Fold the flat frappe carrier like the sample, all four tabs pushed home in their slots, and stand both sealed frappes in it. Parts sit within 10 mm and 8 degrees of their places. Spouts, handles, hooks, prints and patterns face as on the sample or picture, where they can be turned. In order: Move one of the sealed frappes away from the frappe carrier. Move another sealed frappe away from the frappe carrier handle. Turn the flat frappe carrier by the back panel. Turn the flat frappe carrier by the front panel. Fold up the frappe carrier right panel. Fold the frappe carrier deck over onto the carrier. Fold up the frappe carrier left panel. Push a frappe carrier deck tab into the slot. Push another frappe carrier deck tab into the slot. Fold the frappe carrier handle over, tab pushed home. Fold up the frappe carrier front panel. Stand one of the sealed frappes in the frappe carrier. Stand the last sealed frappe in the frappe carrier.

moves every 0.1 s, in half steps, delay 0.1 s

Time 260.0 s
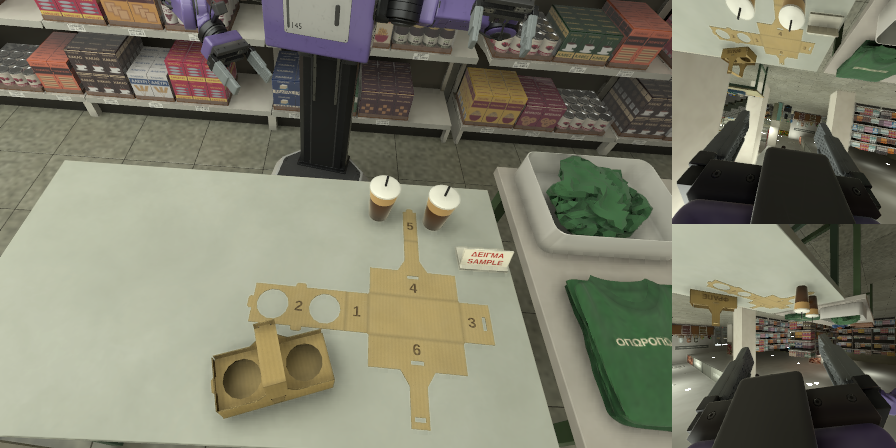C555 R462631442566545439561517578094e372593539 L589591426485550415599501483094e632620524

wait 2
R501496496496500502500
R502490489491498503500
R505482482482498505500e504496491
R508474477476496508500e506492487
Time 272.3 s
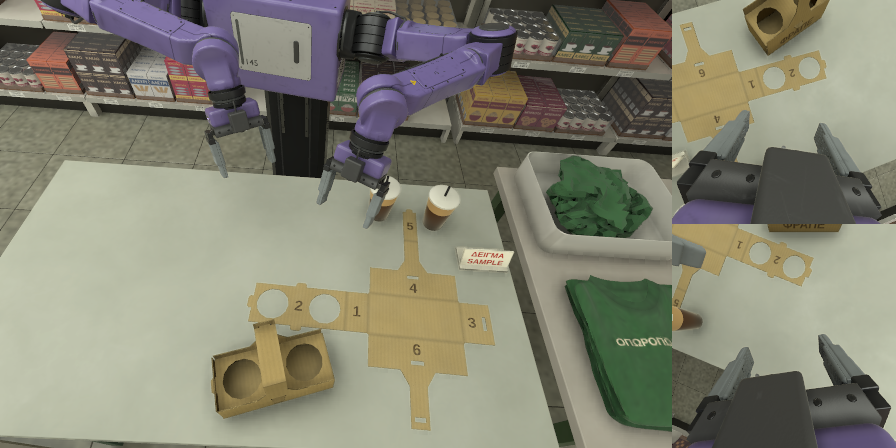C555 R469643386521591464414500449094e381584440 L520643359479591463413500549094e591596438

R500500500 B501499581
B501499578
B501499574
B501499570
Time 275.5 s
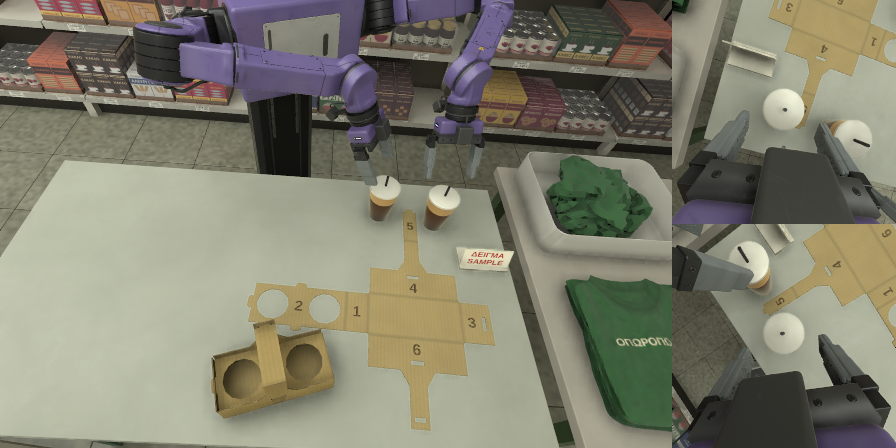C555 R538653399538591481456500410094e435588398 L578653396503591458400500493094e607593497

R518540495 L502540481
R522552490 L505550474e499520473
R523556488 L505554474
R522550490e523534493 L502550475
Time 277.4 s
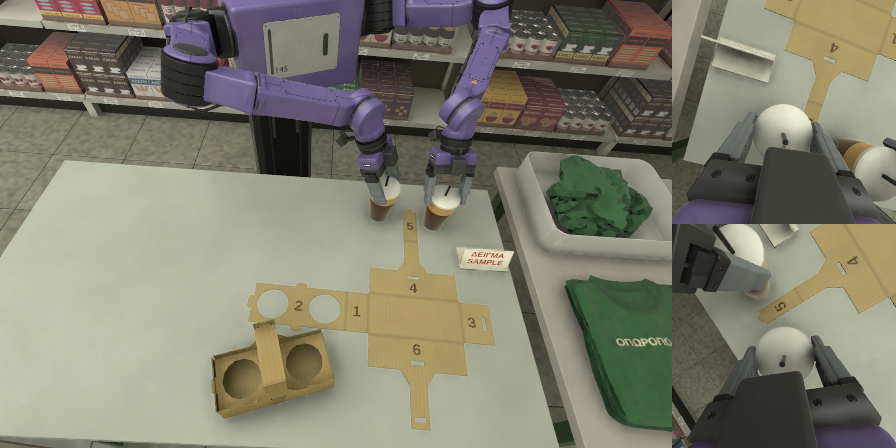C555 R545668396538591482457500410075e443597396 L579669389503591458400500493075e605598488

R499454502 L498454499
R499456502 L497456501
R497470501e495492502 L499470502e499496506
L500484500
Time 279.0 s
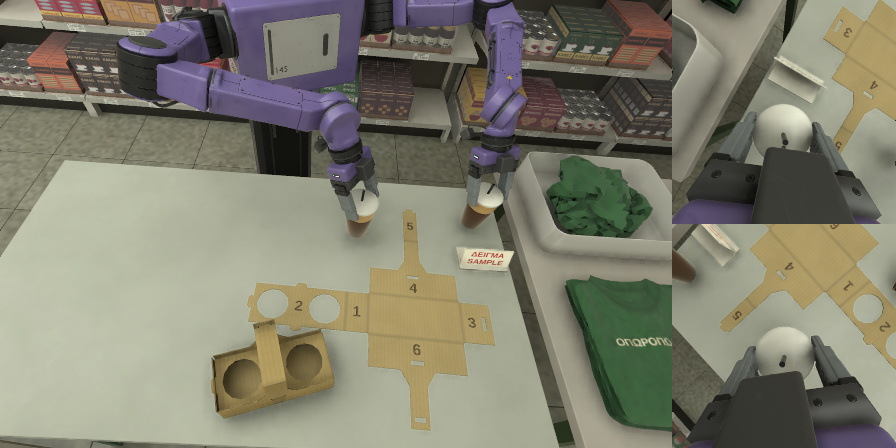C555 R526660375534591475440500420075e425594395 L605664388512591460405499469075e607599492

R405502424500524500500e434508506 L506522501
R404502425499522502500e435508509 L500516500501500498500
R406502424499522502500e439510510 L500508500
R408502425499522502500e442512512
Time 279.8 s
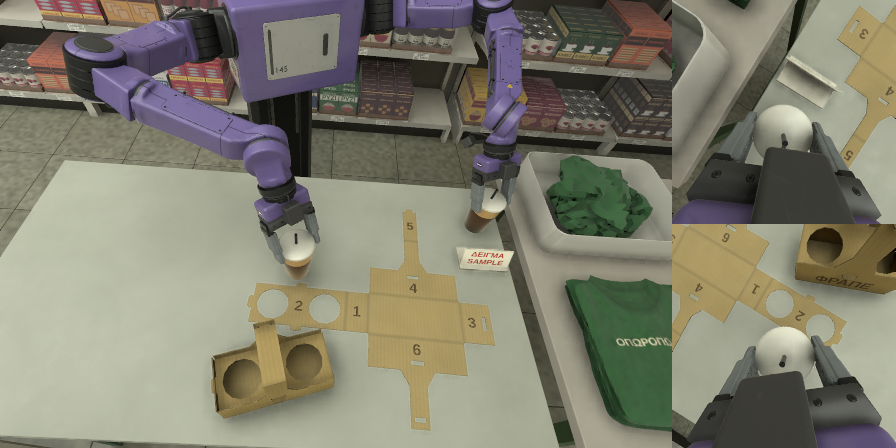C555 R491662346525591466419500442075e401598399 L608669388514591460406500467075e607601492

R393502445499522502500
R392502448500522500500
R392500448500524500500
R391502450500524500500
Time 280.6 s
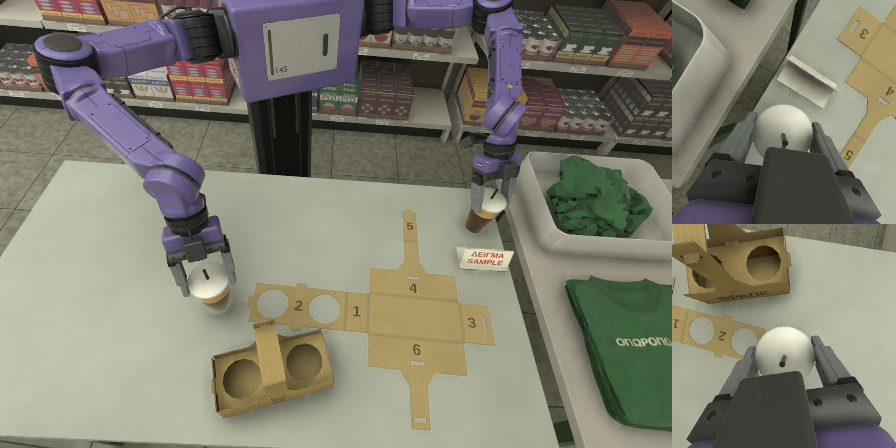C555 R450663325514591460405500468075e384603407 L608669388514591460406500467075e607601492

R385502468499522502500
R384502471499522502500
R388502473499522502500
R403508477500520500500
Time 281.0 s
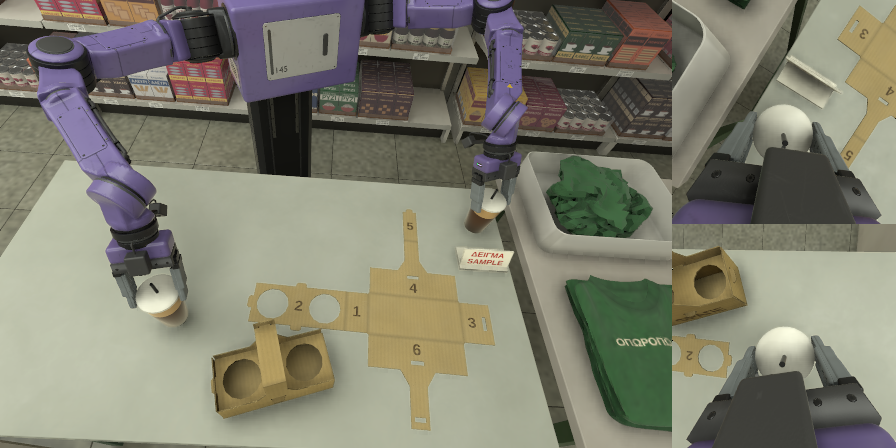C555 R428663318508591459402500482075e378606411 L608669388514591460406500467075e607601492

R425516482500516500500
R456522490
R482522496
R498518499
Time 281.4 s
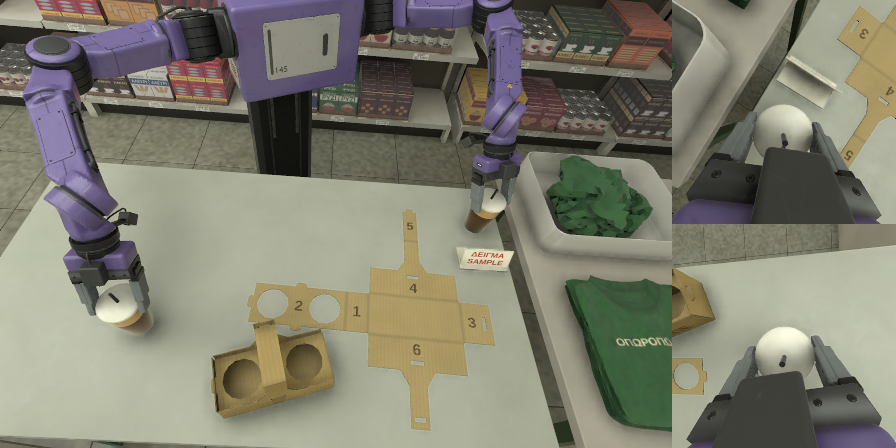C555 R413666315503591458400500492075e376608413 L608669388514591460406500467075e607601492

R502512501
hold
hold
R500502500500500500500
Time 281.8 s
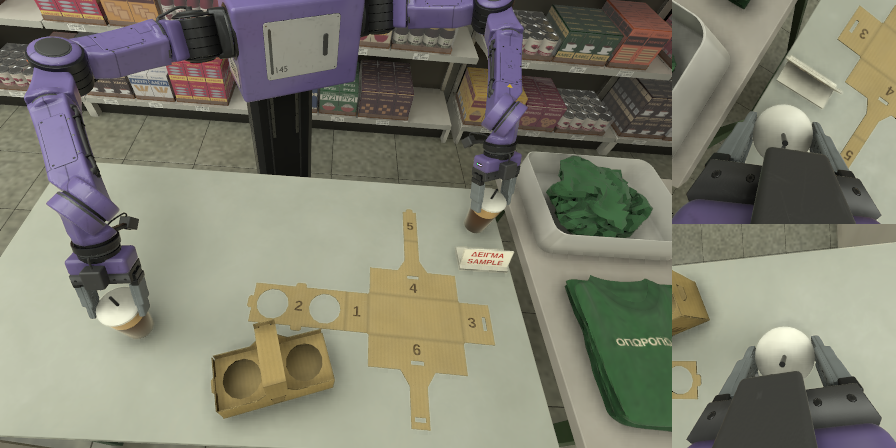C555 R412669315503591458400500492075e376608413 L608669388514591460406500467075e607601492

hold
hold
R500502500500500500519 L500500500500500500519
hold
hold
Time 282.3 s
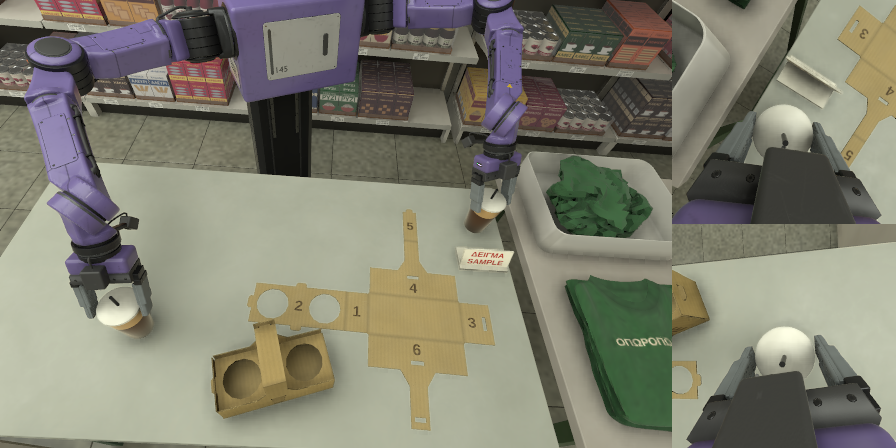C555 R413669315503591458400500492094e376608413 L608669388514591460406500467091e607601492

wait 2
R499496502 L499496502
R499484508 L497484507
R497464516 L494464515
R499444523 L492444523
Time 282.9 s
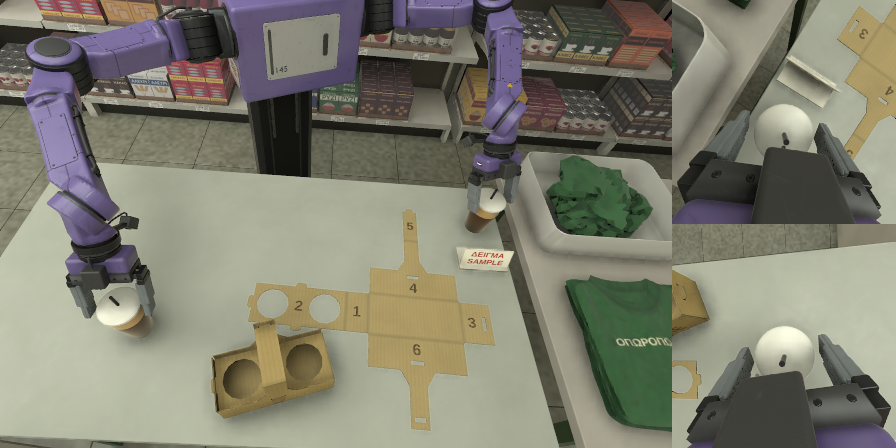C555 R412668315503591458400500492094e375608414 L608668388514591460406500467094e607600492

R499430528 L491430526
R505422528 L487422520500502500500
R516418529502496501500 L478418510502504501500e496478514
R542430529502488501500 L458430486502510501500
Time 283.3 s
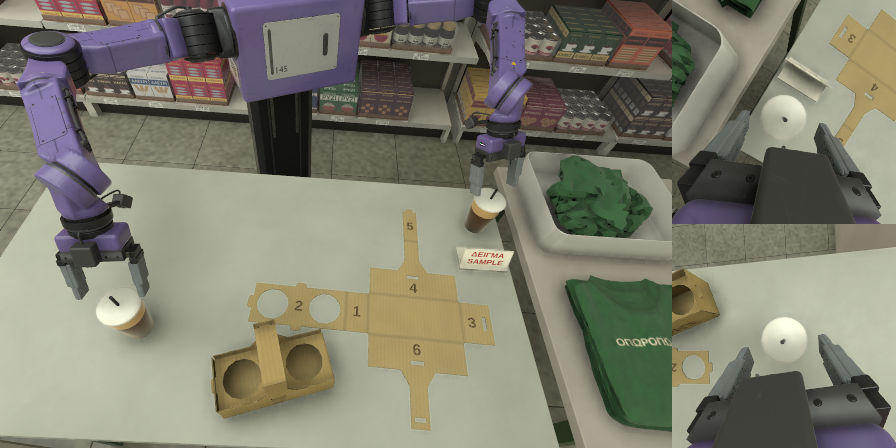C555 R412656320503590457400500492094e372607418 L606656393514590460406500467094e608596497

R578450532504478500500 L433450458502518501500
R605472535506472501460e522482479 L411472435500526500466
R617488536508470501460e529482473 L399490426500528500500
R618500540508468501460e532484471 L397500427500530500500
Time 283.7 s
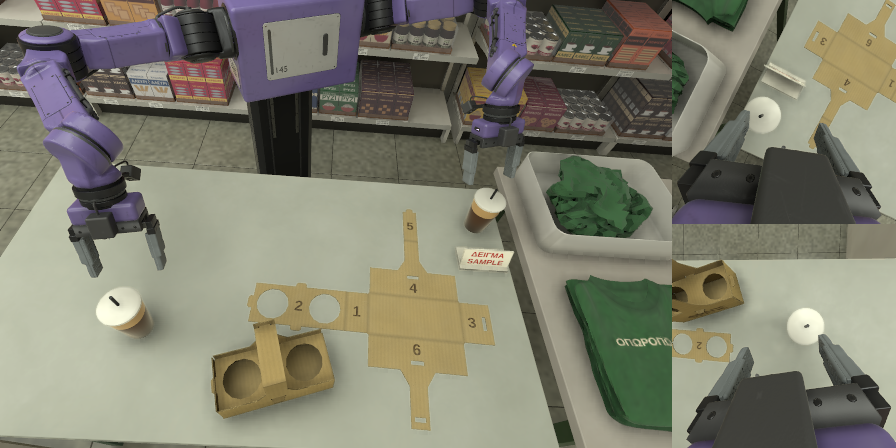C555 R425645326508591460402500481092e373604417 L595645387510591459403500477085e604591491

R616506544506468502469 L394502432500528500500
R603528545506470502500 L406522441497526501500e466510433
R580564537504476502500 L421556455497520501500e475524443
R556596527504482500500 L445592467500516500500e485540454
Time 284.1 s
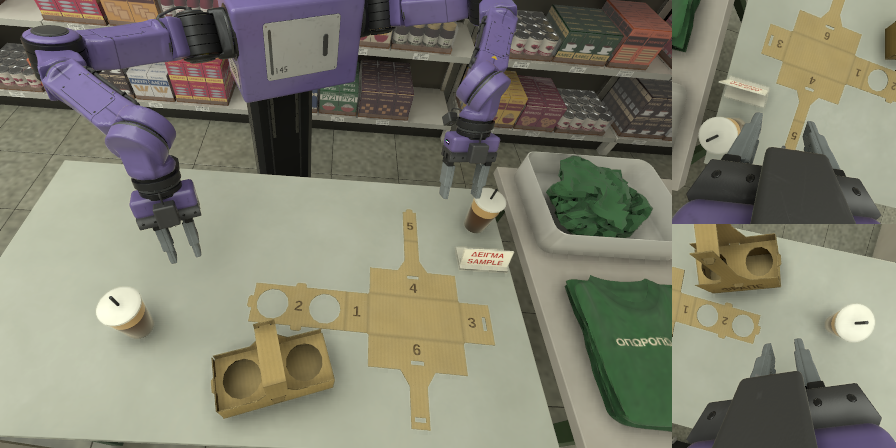C555 R446647334513593466408499461030e379601412 L576646373502591458400500495060e597590477

R542614518503488499500 L460612476500510500500e490546463
R532616516503490499500 L469622482500508500500e491548470
R526610516502492501500 L473624486497506501500e489550469
R520586513500494500500 L476618490497506501500e489552471
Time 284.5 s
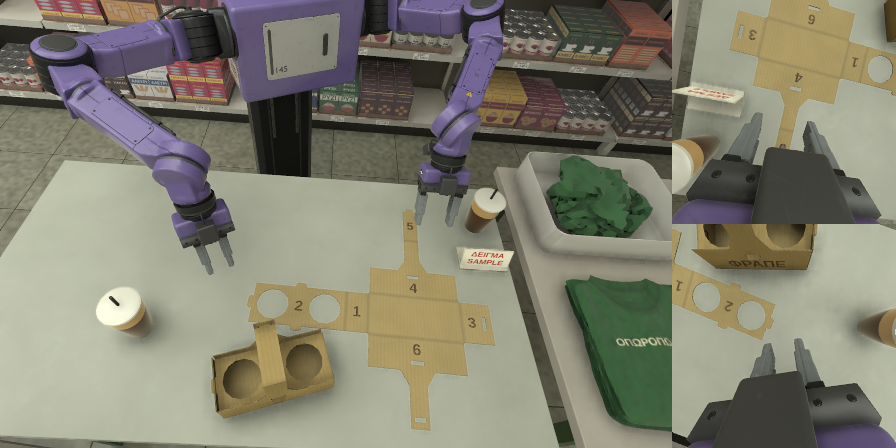C555 R456666338516594469412500453030e382604408 L566665368499591459400500503060e594598469

R514556508500496500500 L478614490498506499500e488558473
R507526503 L483596493500506500500e486548477
R502508501 L491566496e488532482
L498538499e496520494
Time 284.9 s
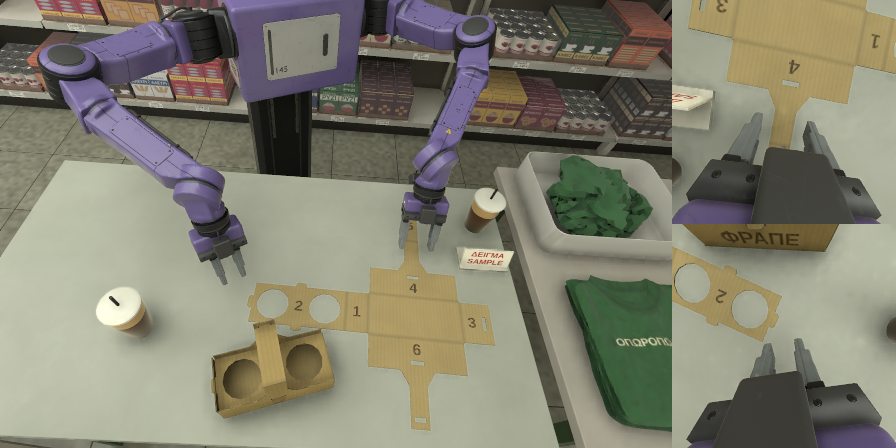C555 R459679340517594470413500450030e385607406 L562686366497591458400500507060e591608463

L499520502e500510500
hold
L502508501
hold
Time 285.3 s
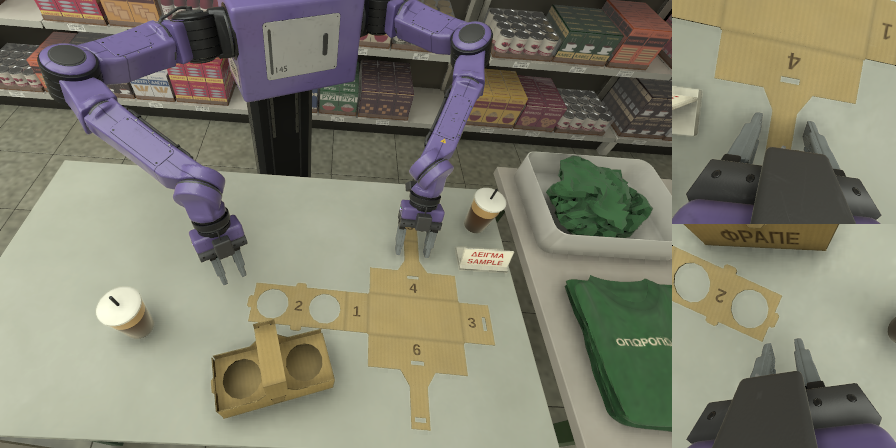C555 R458679340517594470413500450030e385607406 L561691366497590458400500508060e591611462

hold
L502506501500500500473
L502502501
hold
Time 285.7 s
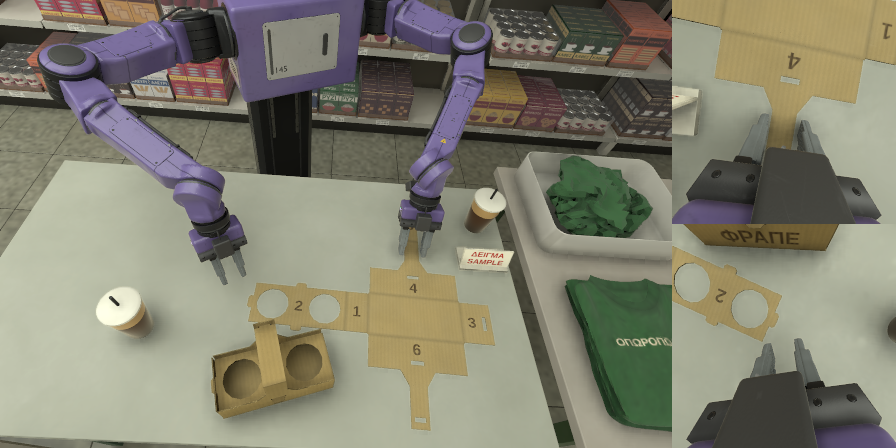C555 R458679340517594470413500450030e385607406 L561691366497590458400500508035e591611462

L503502499500500500496
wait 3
L501498503
L501498507500502500500
L497496531500508500500
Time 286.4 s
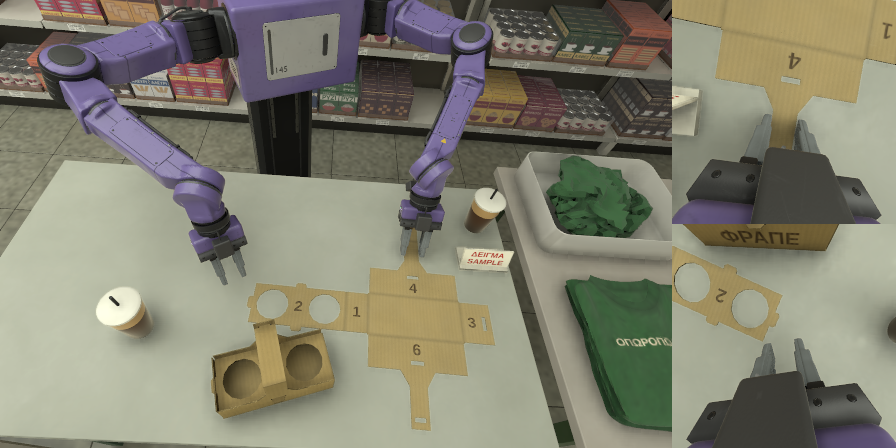C555 R458679340517594470413500450030e385607406 L562691366497590457400500508035e591610462

L494496559500518500500
L492496579500524500500e547490558
L492500588502526501500e547496562
L494500589502526501500e543498562
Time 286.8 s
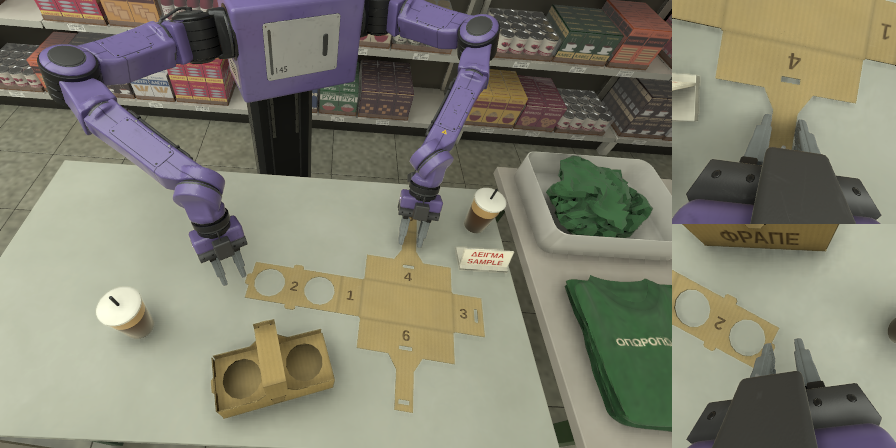C555 R458679340517594470413500450030e385607406 L561690375493590458402500517035e596608469

L497500588502528501500e543498571
L500500590500530500500e540502574
L501500588500532500500e534506572
L498500574500536500500e525508559
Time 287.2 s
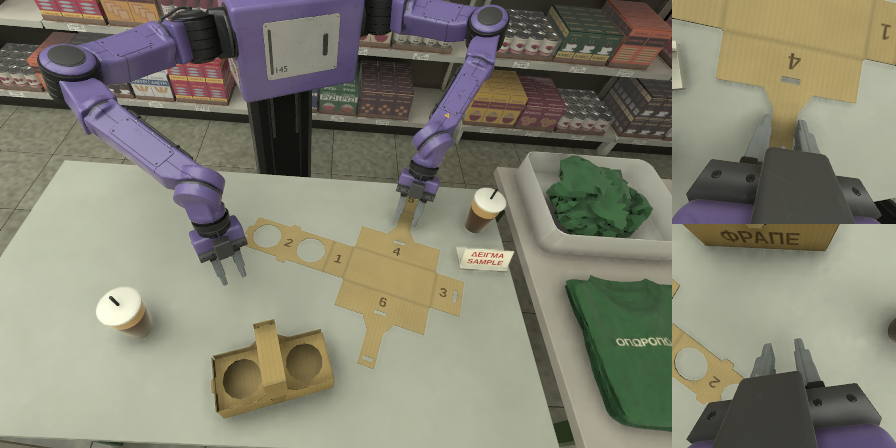C555 R459679340517594470413500450030e385607406 L560690391485590460406500535035e605608482

L493500551503540499500e518510543
L485502520503542499500
L480502491502542501500
L479502473500542500500
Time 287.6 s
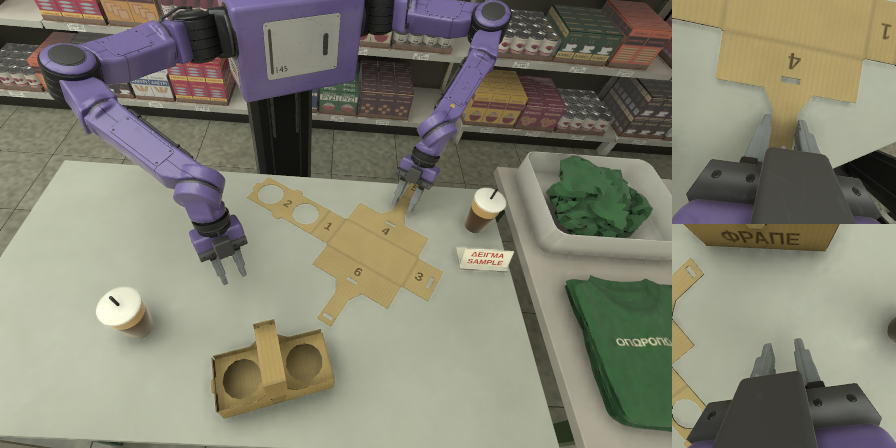C555 R459679340517594470413500450030e385607406 L559690402476591465418500557035e608610490

L479498467500538500500
L483498473500530500500
L489498480500520500500
L495500491497510501500
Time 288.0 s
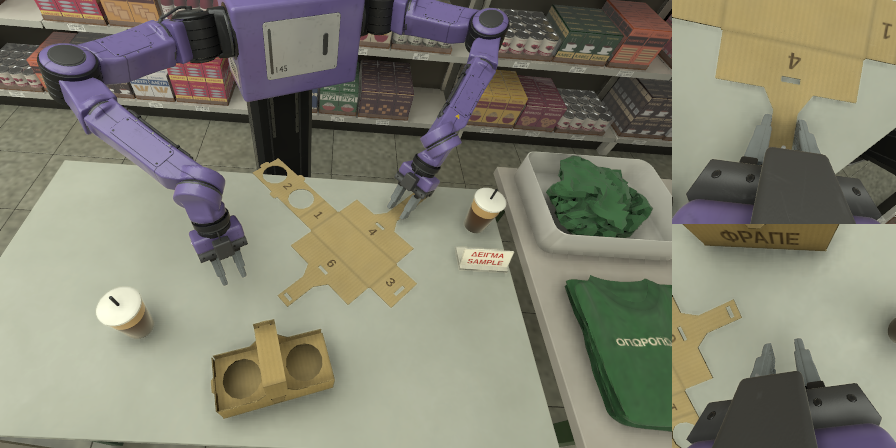C555 R459679340517594470413500450030e385607406 L555690397468591473435500576035e606612483

hold
hold
L500500500500500500500
hold
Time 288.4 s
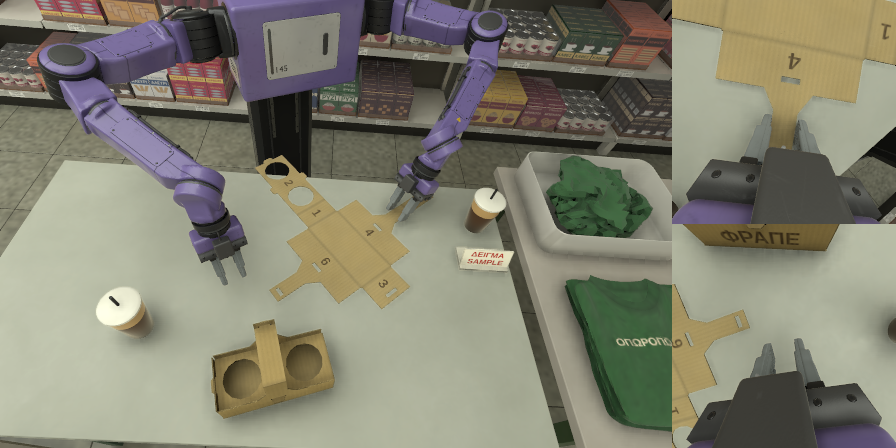C555 R459679340517594470413500450030e385607406 L554690396466590473438500578035e605612482

R502500501500496500530 L500500500501500498513
R506502501500490500500
R513504501501482503500 L500496500
R519506502502470505500 L500490500
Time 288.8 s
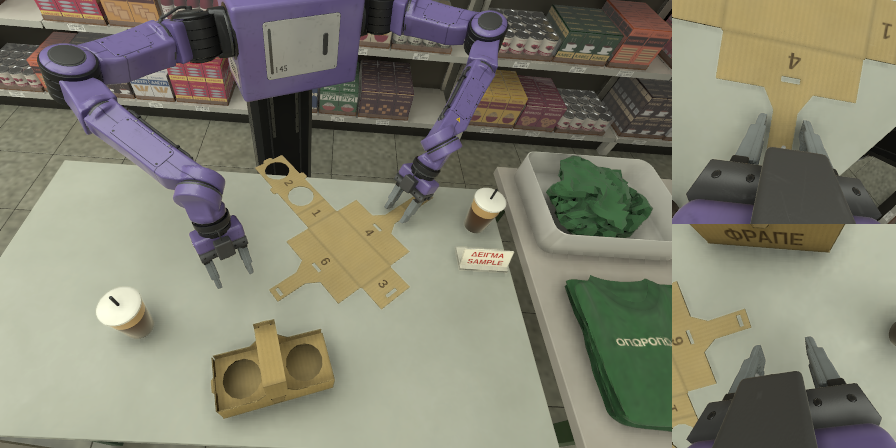C555 R459679340518594471415500447060e385607406 L554690395467591474438500578048e605612482

R523506501501462507500 L504478502500496500500
R525506502501460507500e522506485 L511460505500490500500
R525506502501460507500e522510485 L521456511500480500500
R526506505503458508500 L532468516499470502500
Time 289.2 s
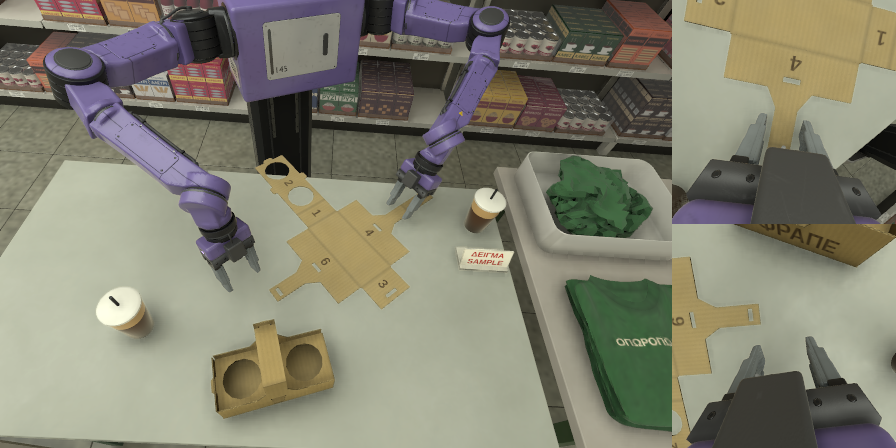C555 R464680340520595477431497428060e388607404 L555685396468591472435500576048e605610483

R527504503503458508500 L541484520499462502500
R527504503501458507500 L543494521502458501500e514490543
R527502503501458507500 L542496523502458501532e511492540
R527502503501458507500 L542496523500458500500e511496540
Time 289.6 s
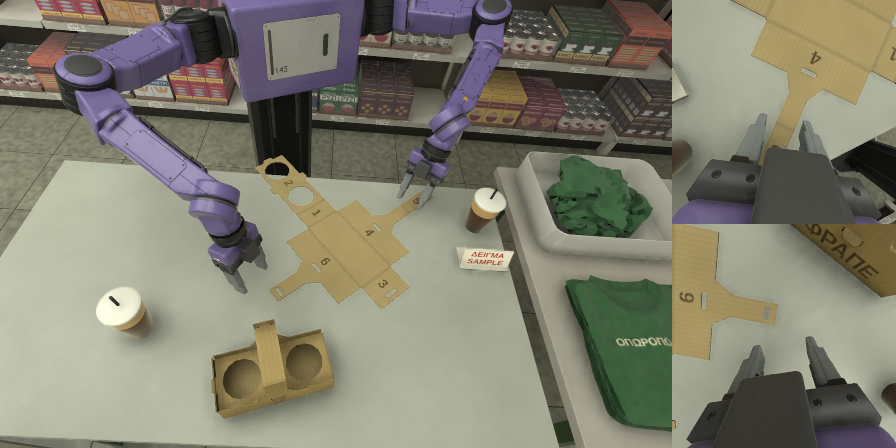C555 R469681341521596484453495412060e393608401 L563682400475591465418500558048e608607491

R527502503500460509500 L542494523500458500500e509492539
R527504503500460509500 L542496525500458500500e508496536
R527502503501460507500 L540498524501458498500e507498534
R527500503501458507500 L540496524501456498500
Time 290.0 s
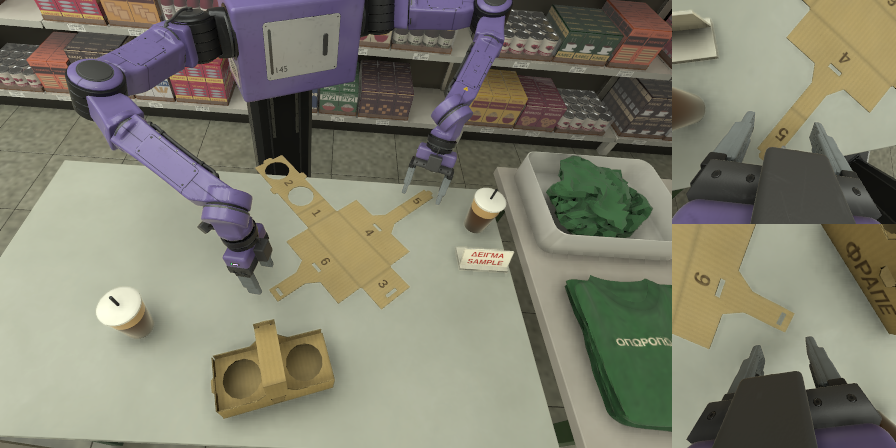C555 R474682341519598490479494402060e399609398 L571681404486590460406500533080e610606499

R526502505501458507500 L540496524500456500500
R524500504500458509500 L539494526500458500500
R526500505501460507500 L539496526500458500500
R528502506501460507500e535512489 L539496526500458500500
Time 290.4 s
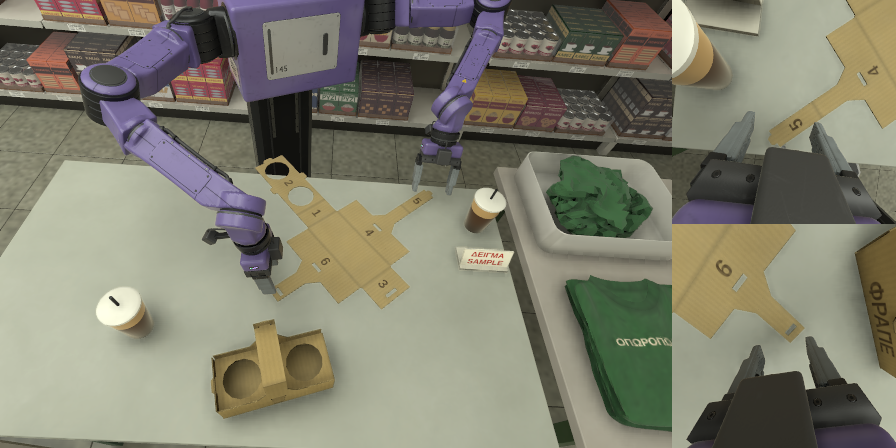C555 R479682342516599496507495400060e405609396 L578680409498590457400500505080e611606505

R526506505501458507500 L539496526500458500500
R527508503500458509500 L538496528500458500500
R527512503500458509500 L538496528502458501500
R528518506500460509500 L537496529502458501500
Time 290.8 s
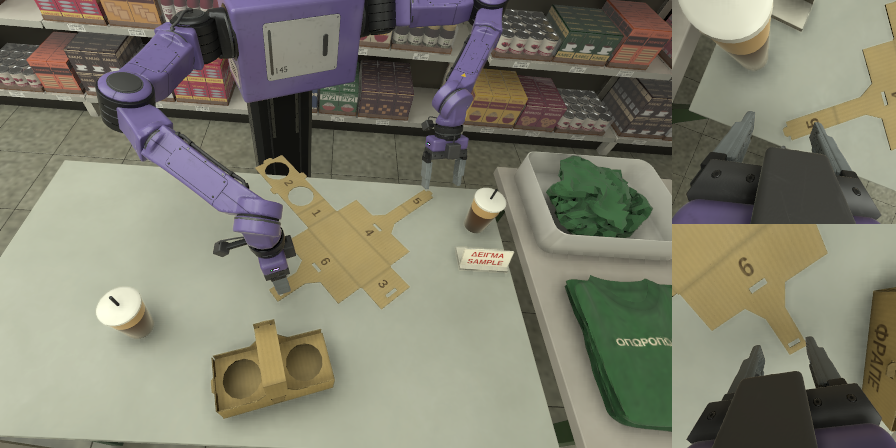C555 R484683343511599500534497406060e412611394 L586679414509590458403500478080e612606511

R526522505501460507500 L534496528501460498500
R524528504499460506500 L531496524501464498500
R520532504499466506500 L523498517501472498500
R512532503498480504500 L513498510500484500500
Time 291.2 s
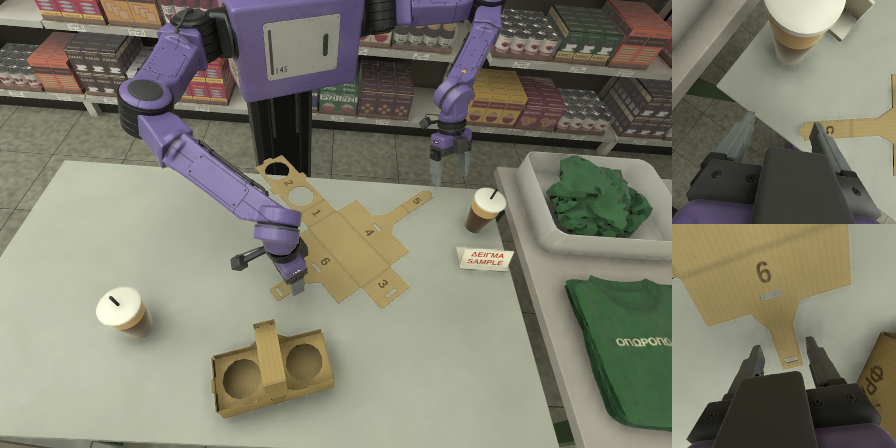C555 R489688344506600503557499418060e420614392 L592679419520591462411500454080e612606514

R506526502499492502500
R500518500 L501500503500498500500
R500508500e500512500 Le500498500
hold
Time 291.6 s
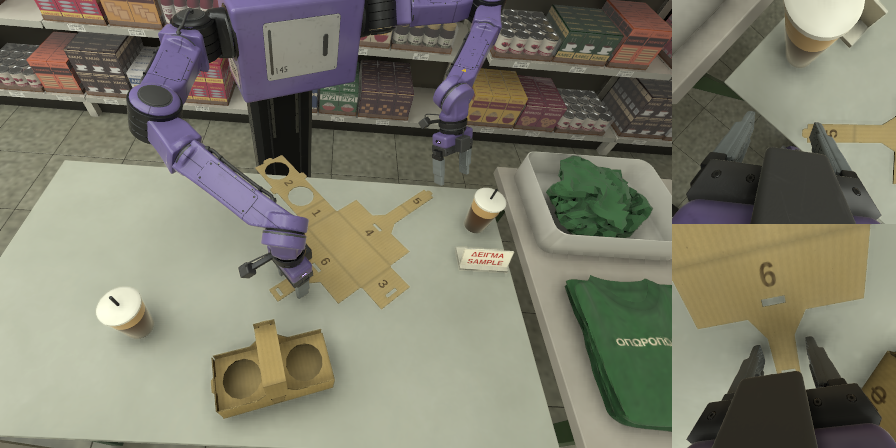C555 R490692344504600503562500422060e423616392 L593679420521590463414500449080e612606515

hold
hold
R498502499500500500472
hold
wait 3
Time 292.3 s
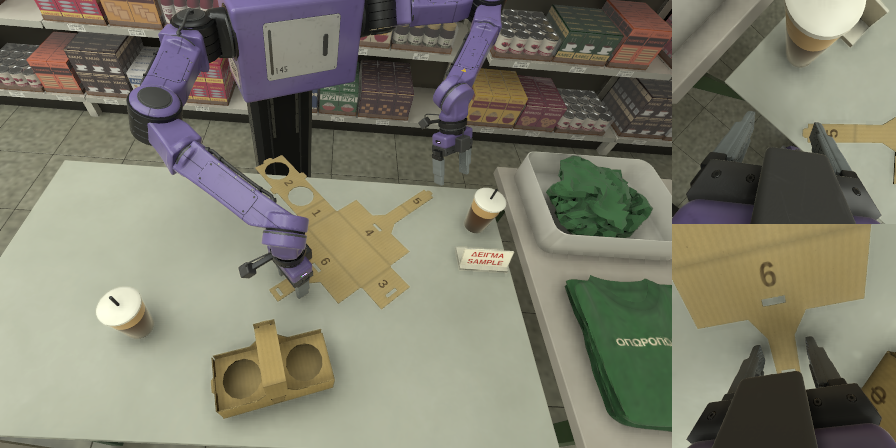C555 R490692344504600503563500422060e423617392 L593679420521591463414500449080e612606515

hold
hold
hold
R500502500501500498496
hold
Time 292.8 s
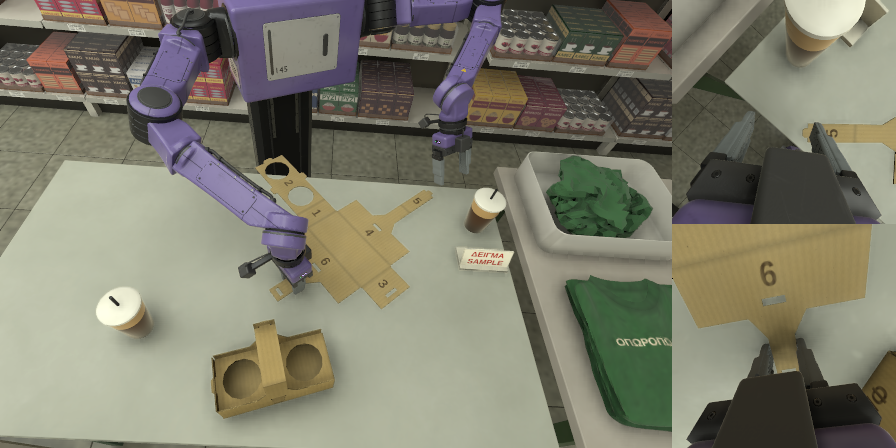C555 R490692344504600503563500422035e423617392 L593679420521590463414500450080e612606515

hold
R500498500
R494496504500504500500
R474496515500514500500
R450498530500526500500
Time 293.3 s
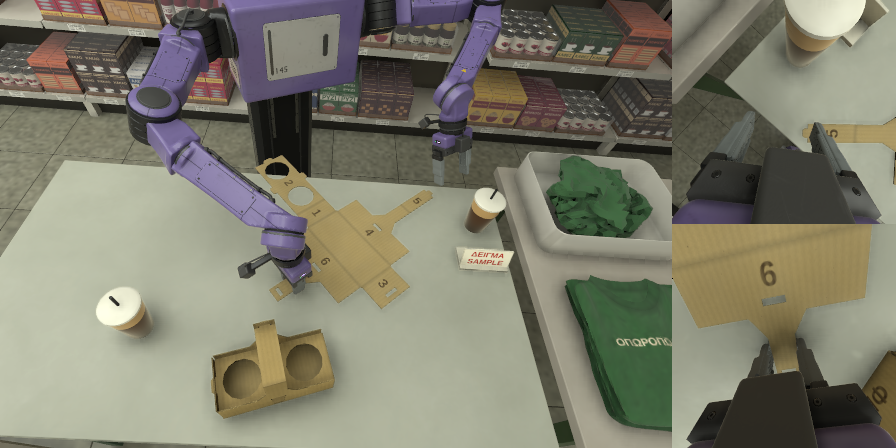C555 R489692344504600504562500422035e423617392 L593679420521591463414500449080e612606515

R436498542500534500500
R435498548500540500500
R439500554502542501500e421484522
R445500557502544501500e423490526
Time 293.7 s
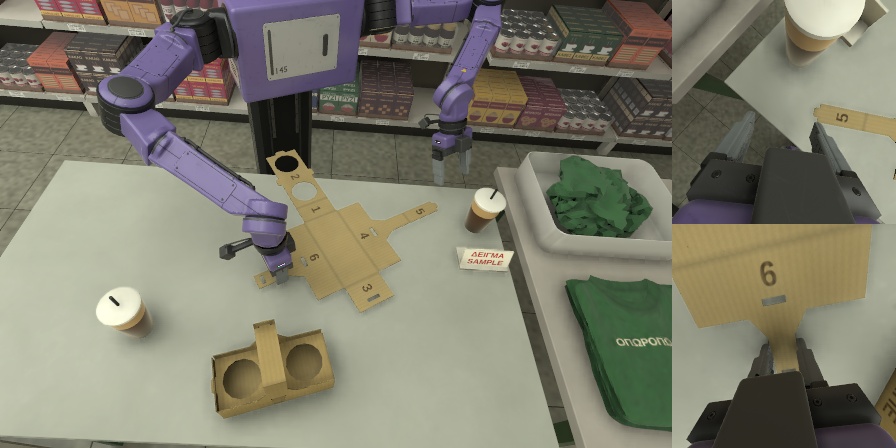C555 R479691351505600502545499411035e409613394 L593679420521591463414500450080e612606515

R450500559502544501500e429490528 L500500500
R454500561502544501500e435492528
R462500562502542501500
R471500562502542501500
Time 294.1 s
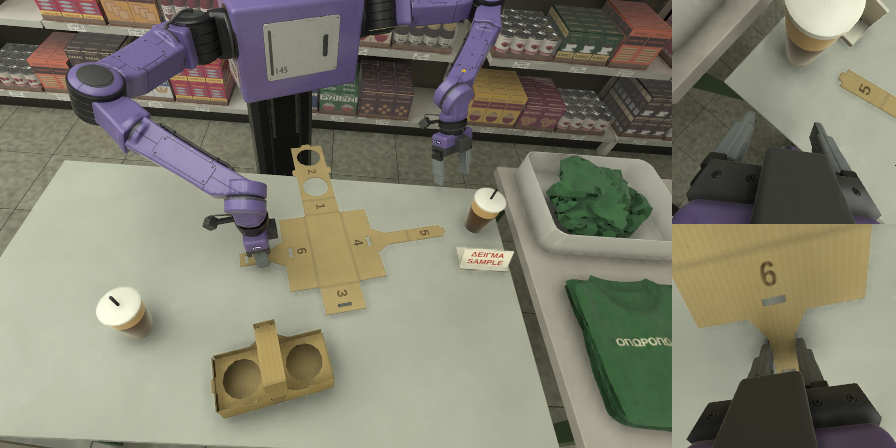C555 R470692362505600500518499402035e396611399 L593679420521591463414500450080e612606515

R478500560500542500500
R483500560500544500500
R488500562500544500500
R493500560503542499500
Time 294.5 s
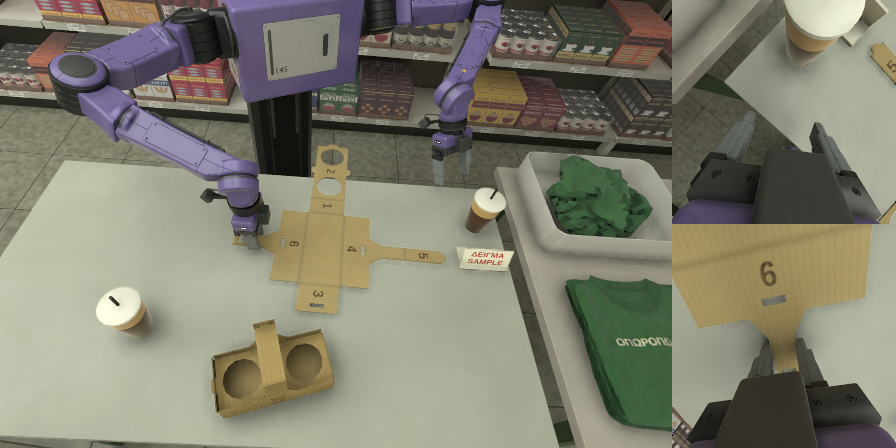C555 R465692373505600499490499401035e388610403 L593679420521591463414500449080e612606515

R500500559503542499500e487502510
R506500555502542501500
R513500551500542500500
R519498547500542500500
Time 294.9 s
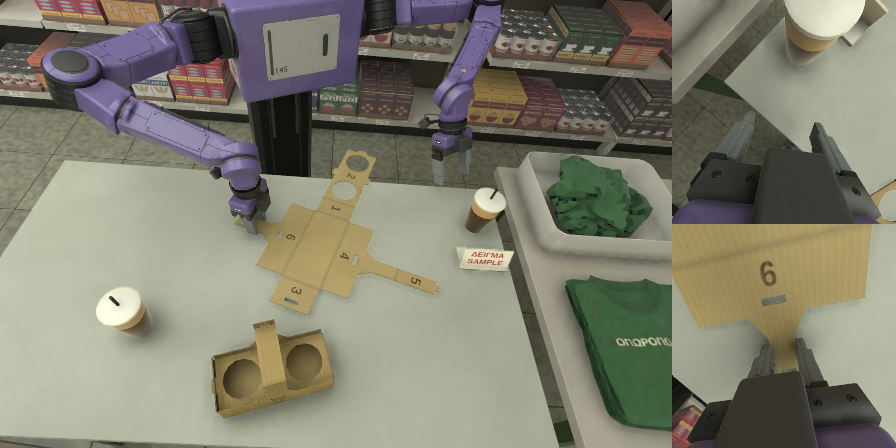C555 R464692384505600498462500407035e385609406 L593679420521591463414500449080e612606515

R527498542500544500500
R536500538500544500500
R546500531501542498500e543490475
R553500523501542498500e556490472
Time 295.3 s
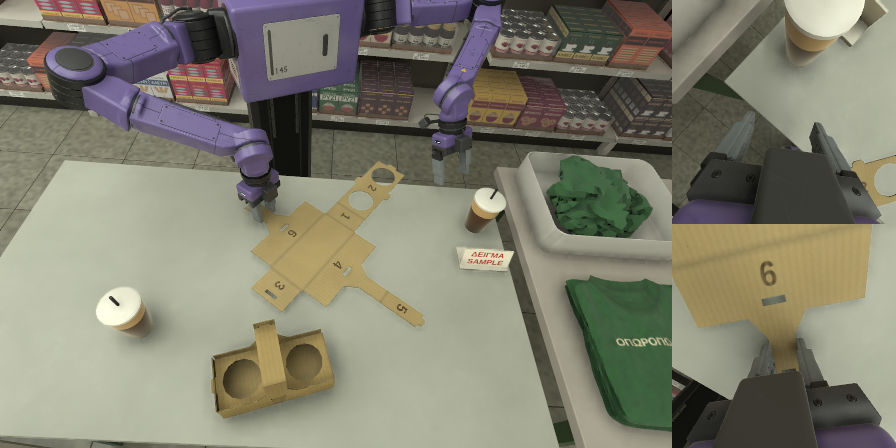C555 R469691393504600496437499422035e389607403 L593679420522591463414500449080e612606515

R561500516501540498500e567488470
R564500508500538500500e569490471
R553498503500530500500e559488480
R539498502501520498500e542492488
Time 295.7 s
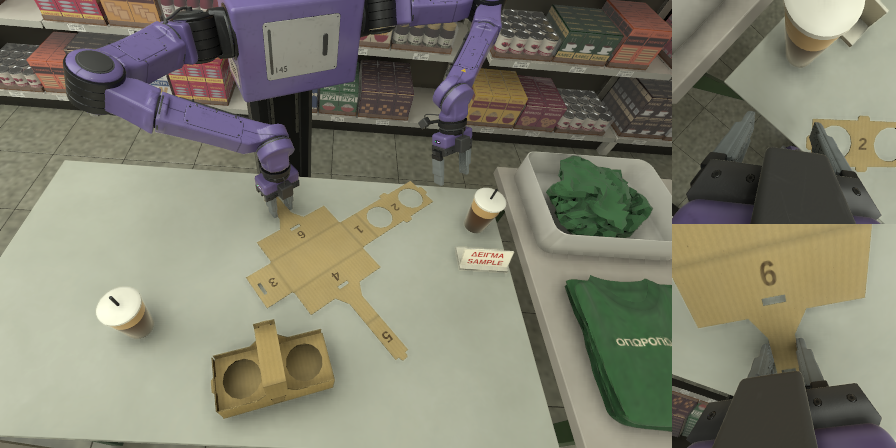C555 R480692396503600496419500441035e401604398 L593679420522591463414500449080e612606515

R520500500501510498500e518496495
hold
R500500500
hold
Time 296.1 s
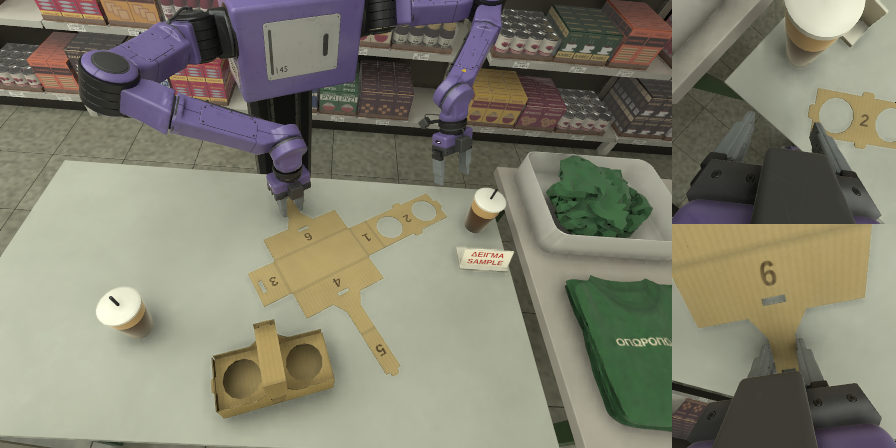C555 R485692396503600496414500449035e406603396 L593679420521590463414500449080e612606515

hold
R500500500498500499513 L500518500
R500498500 L499538502
R498492499 L497554501e502516486
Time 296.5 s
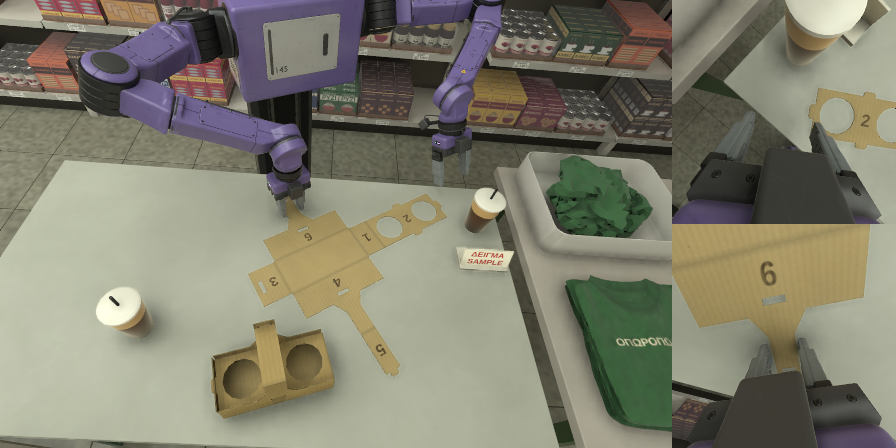C555 R485691396503600495414500449048e406603396 L593681420521591463414500449080e612606514

R499484497 L497556501
R496464483498500499500 L498544499
R489450465496500498500 L498530499
R478456431492500494500 L498514499
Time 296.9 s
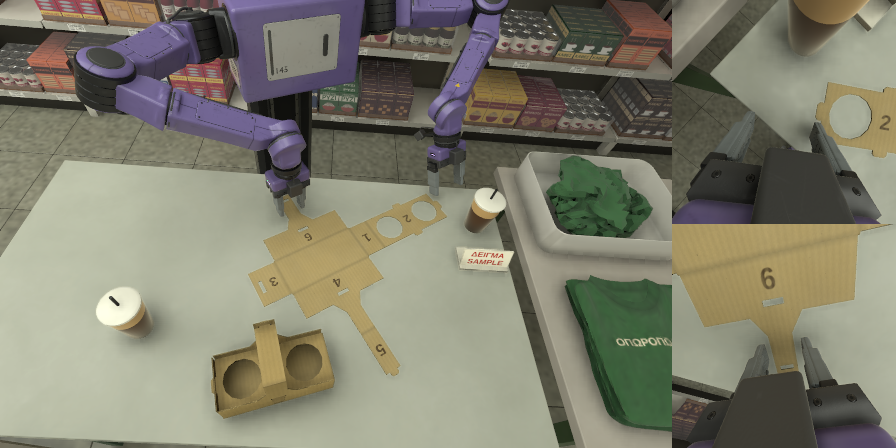C555 R485687394503600494414500449048e405602397 L593690420521591463414500449080e612608511

R468472403489500491500e451510518 L498506499
R462490383487502490500e444526517
R456498380487502490482
R449500382484500491500
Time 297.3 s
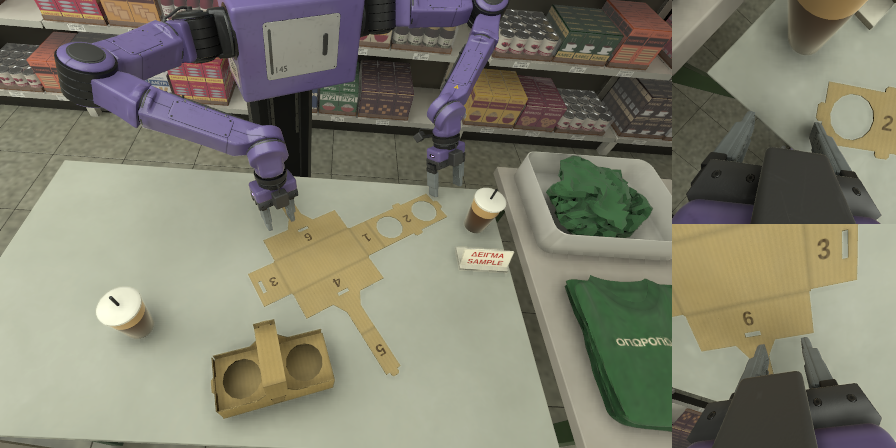C555 R479682376509599488414502450048e396602400 L593691420521590463414500449079e612609511

R446500385484500493500
R442506387484500493500
R441512391484500493500
R438526397485500494500e478530510
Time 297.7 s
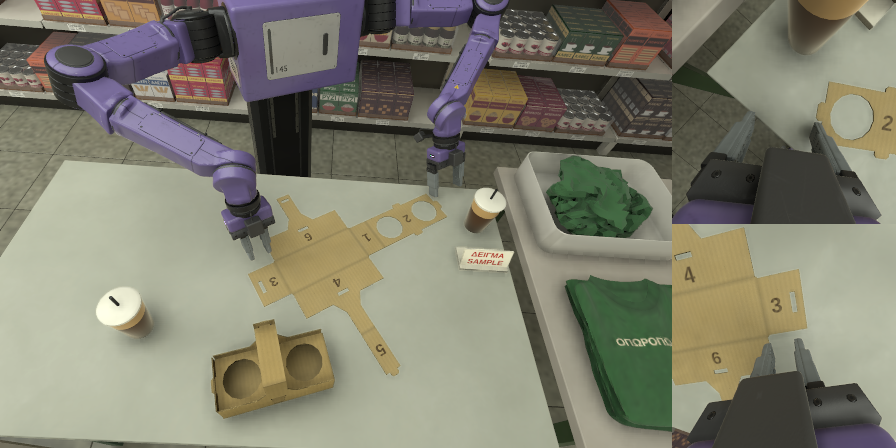C555 R468683355514596478414501449030e389606403 L593691420521590463414499449080e612608511

R443536410487500494500
R462540442491500496500
R484534471
R499526493
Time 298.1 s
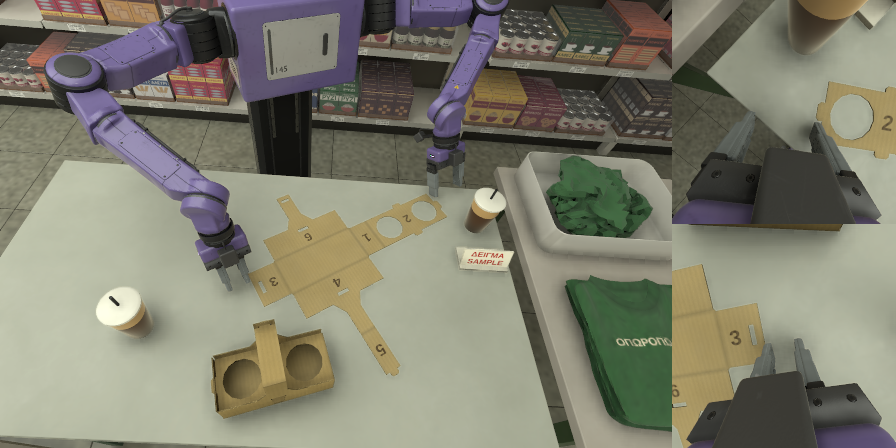C555 R459689340518594471414501449030e386611405 L593691420521590463414500449079e612609511

R503516499
hold
hold
R505504504 L494504498
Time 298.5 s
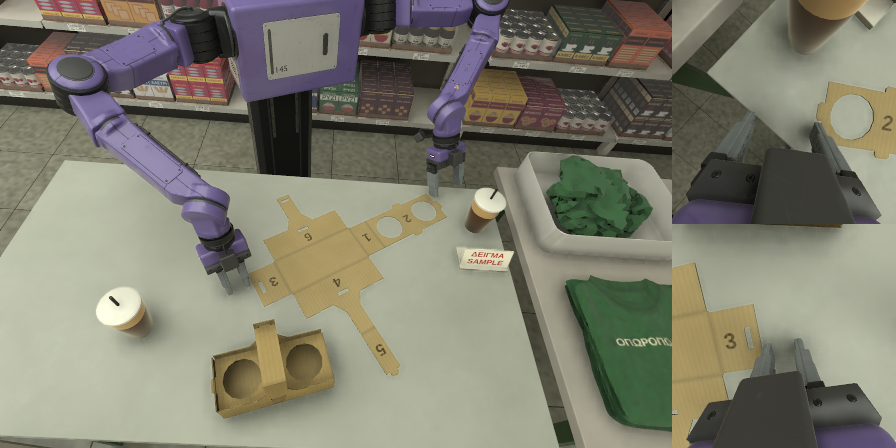C555 R459691340518594470414500449030e387612404 L593691420521590463414500449079e612608511

R510502507 L491502496
R514502508500500500500 L489502495
R514500508
R509498504 L495502496
